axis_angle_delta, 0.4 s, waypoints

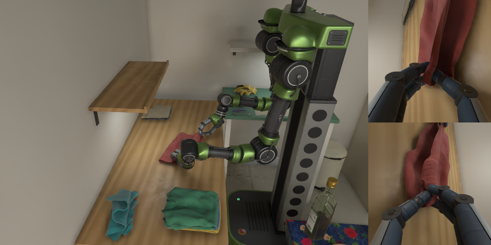R 422 -70 44, 74 46 -49, 55 0 84, 0, tips 0 -7 146, 12 5 148, -12 4 146. L 547 170 39, 52 -72 -46, -50 18 -85, 0, tips 0 8 146, 12 -5 147, -12 -4 148. Base. Camera 395 1255 891, 8 -86 -51, -100 -9 -1

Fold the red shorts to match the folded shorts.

right position: -0.5 0.0 -1.3; rotation: 0.14 0.99 0.00 1.6; gripper: 0.0; thumb: 0.0 1.5 -0.7; index: 0.0 -1.4 -0.6; middle: 0.0 -1.0 -0.4
left position: -0.2 0.1 -0.5; thumb: 0.0 -2.7 -1.6; index: 0.0 2.1 -1.1; middle: 0.0 2.3 -1.2
base: 0.0 0.0 0.0
